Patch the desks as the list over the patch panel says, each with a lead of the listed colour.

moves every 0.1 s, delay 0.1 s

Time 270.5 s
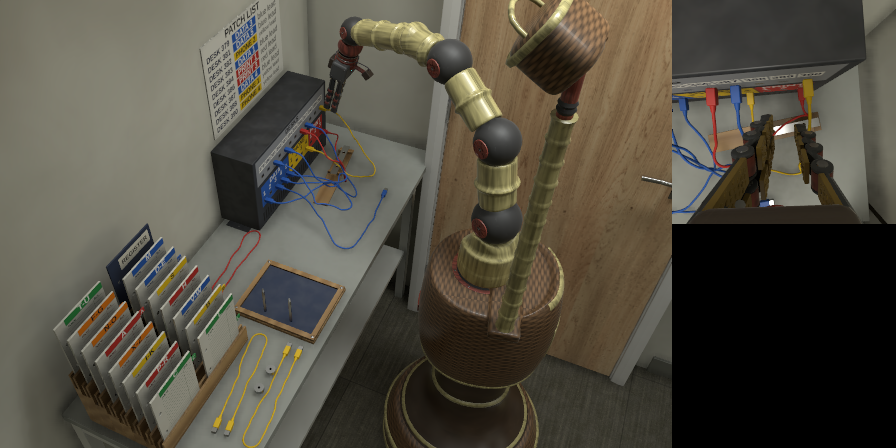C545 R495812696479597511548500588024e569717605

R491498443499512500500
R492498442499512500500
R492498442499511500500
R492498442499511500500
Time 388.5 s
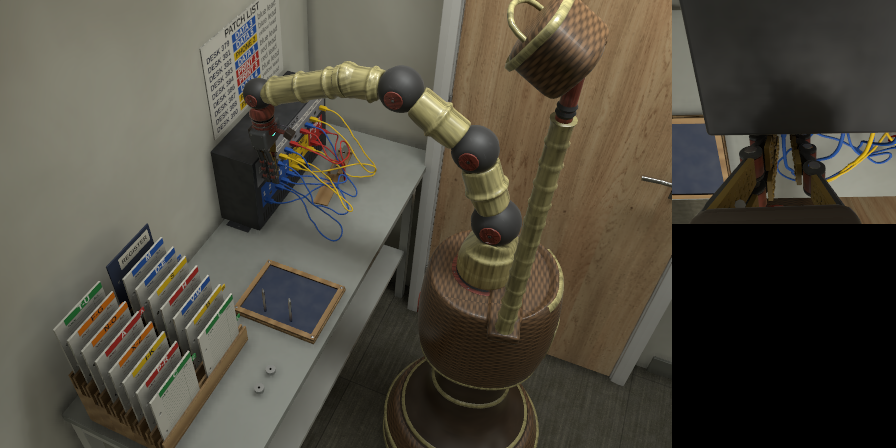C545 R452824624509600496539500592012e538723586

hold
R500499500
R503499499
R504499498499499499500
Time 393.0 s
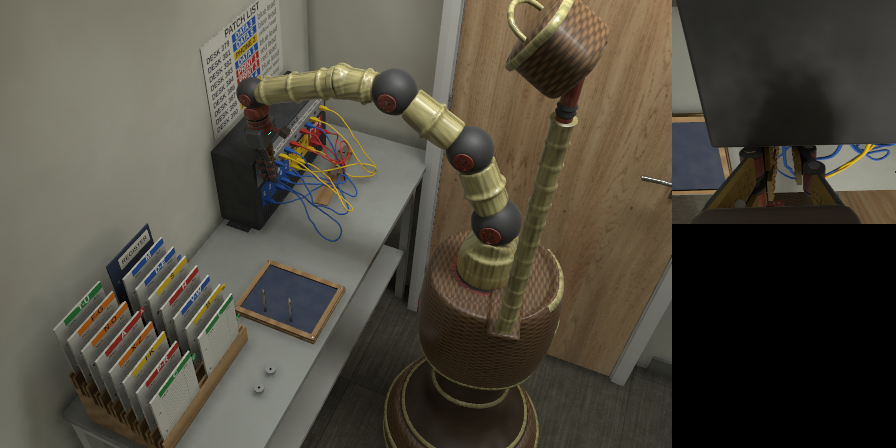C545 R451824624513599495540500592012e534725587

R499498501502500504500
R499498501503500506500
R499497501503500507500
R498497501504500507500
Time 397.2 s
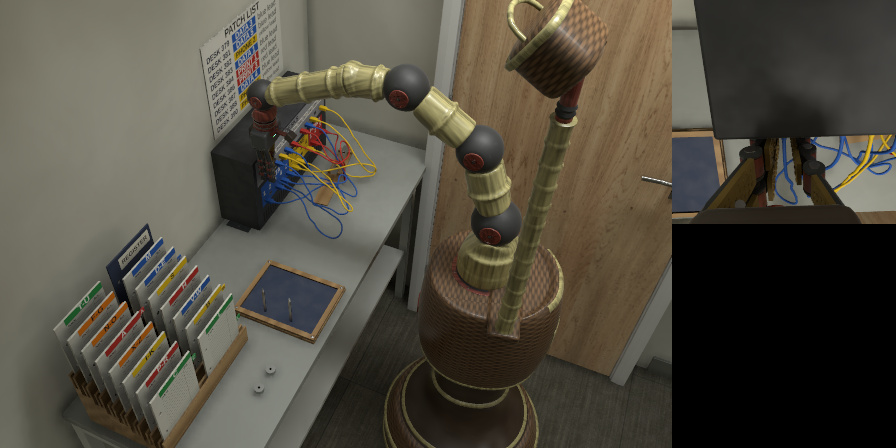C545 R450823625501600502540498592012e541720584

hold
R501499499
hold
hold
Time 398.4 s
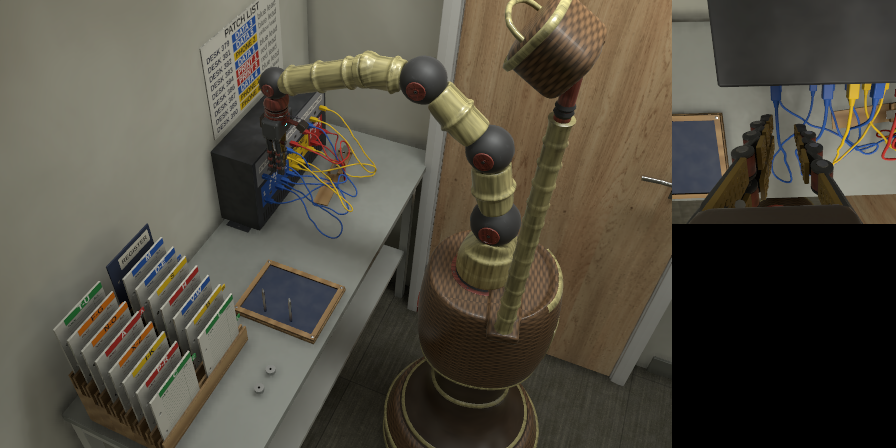C545 R460812624499600502540499592024e551713580

R517491503
hold
R498501500
hold
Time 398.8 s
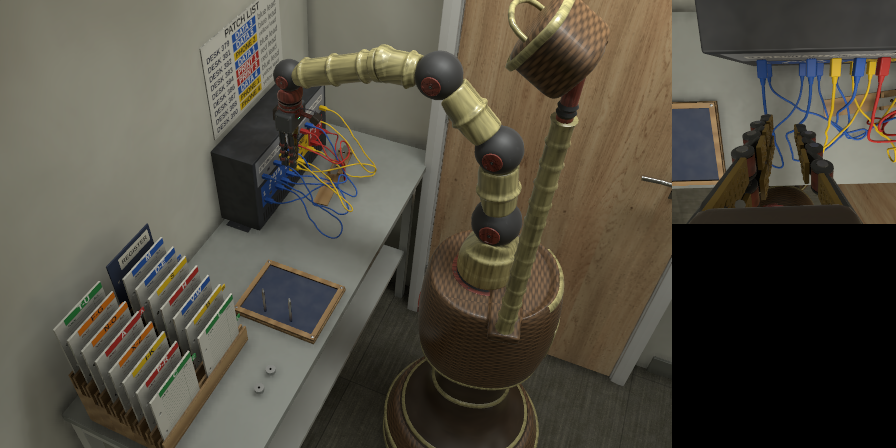C545 R466808625498600502540499592024e558709579

R506496500500500501540
R512494502500500501540
R521491506501501501540
R531488510501501501540
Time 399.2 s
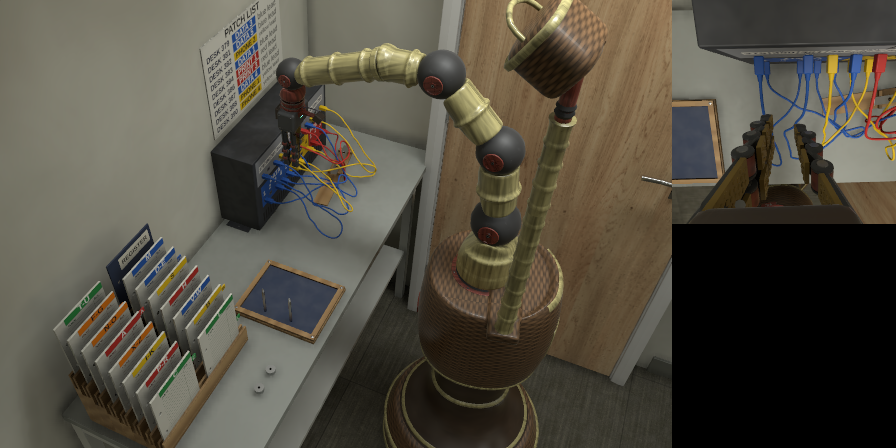C545 R469807626498600502540499592025e560708578

R540485513501500502540
R546482515501500502540
R549481516501501502540
R549481516501501502540
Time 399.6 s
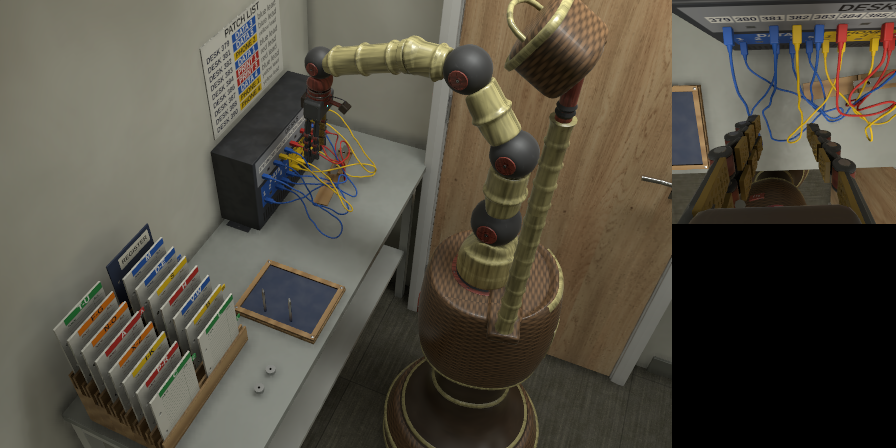C545 R487801632494600503541499591057e573703575

R549482516501500501540
R549482516501500501540
R547482516501501501540
R544483514501501501540
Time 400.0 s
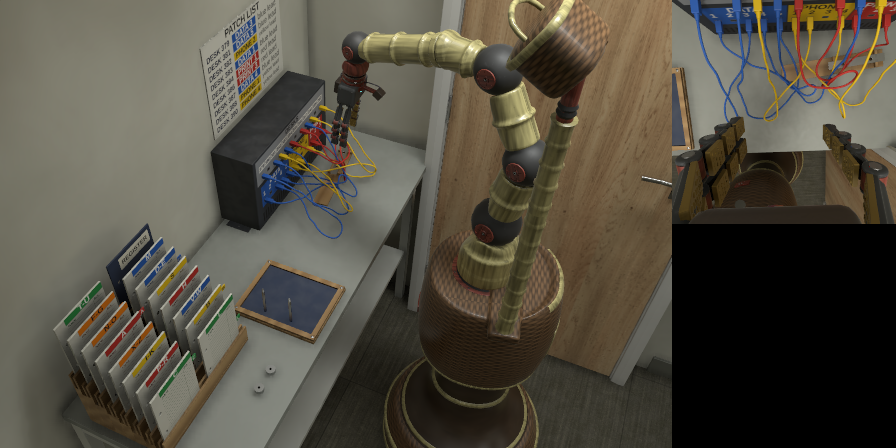C545 R508793639490599504541500591093e588699568

R535486511501500501535
R524490508
R513494504
R505498501
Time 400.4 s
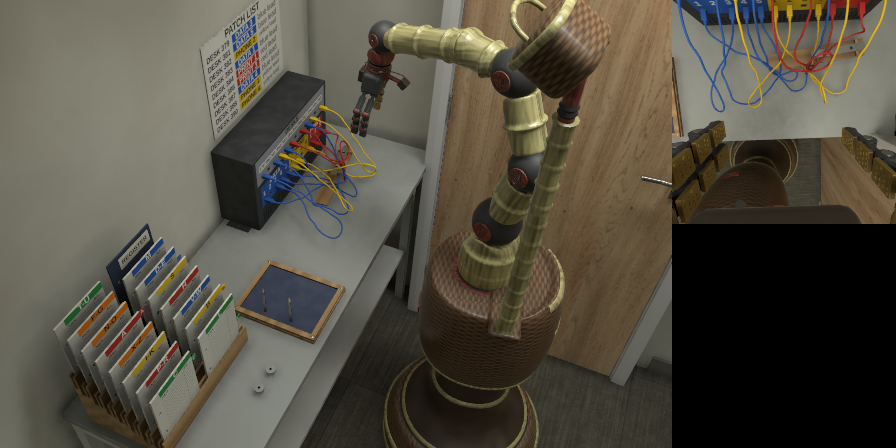C545 R521788644488599505541500591127e596697563

hold
hold
hold
hold
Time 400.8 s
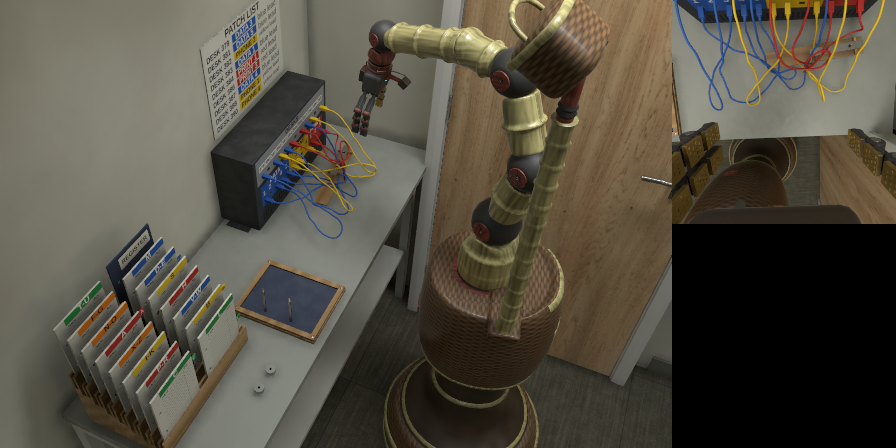C545 R521789644489599505542500591132e596697563

hold
hold
hold
hold
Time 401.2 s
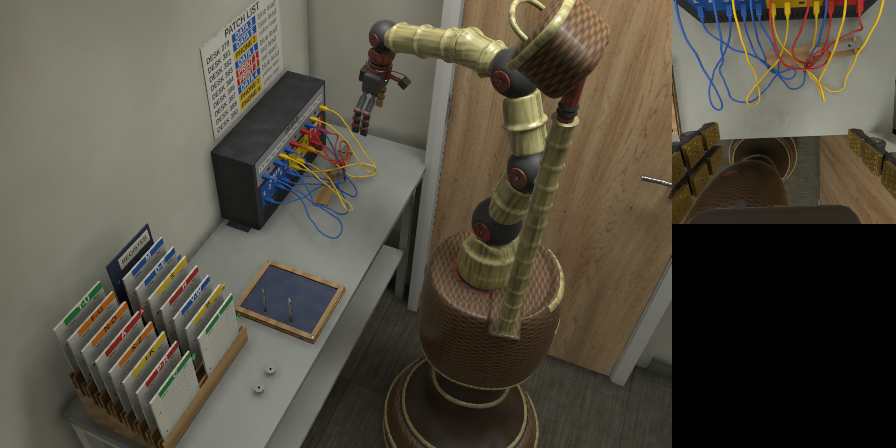C545 R521789644489599505542500591132e596697563

hold
hold
hold
hold
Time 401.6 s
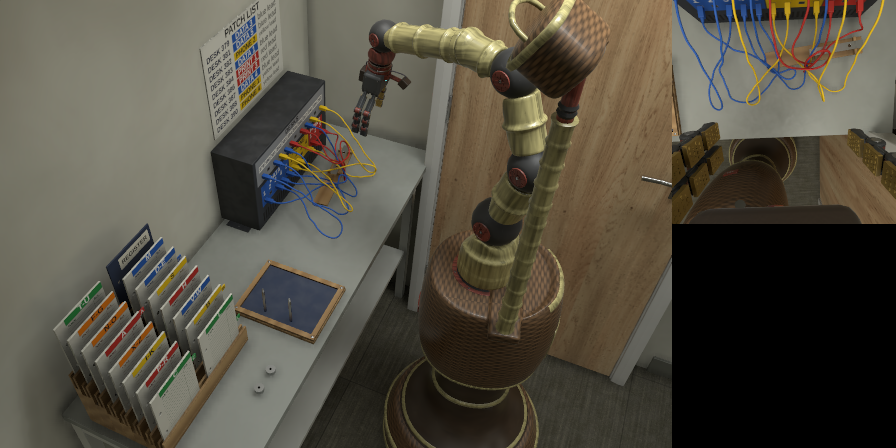C545 R521789644489599505542500591132e596697563

done
